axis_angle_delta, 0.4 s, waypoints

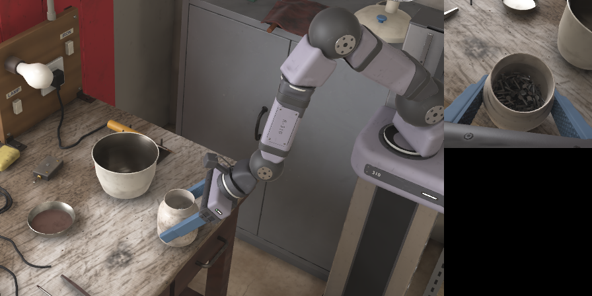R 389 -388 40, 29 -63 -72, -91 -42 0, 88. Camera 1254 160 1066, -70 -36 -62, -51 85 9

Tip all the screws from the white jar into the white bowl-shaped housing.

position: 0.0 0.0 0.0; rotation: 0.14 0.19 0.97 0.1; gripper: 7.7
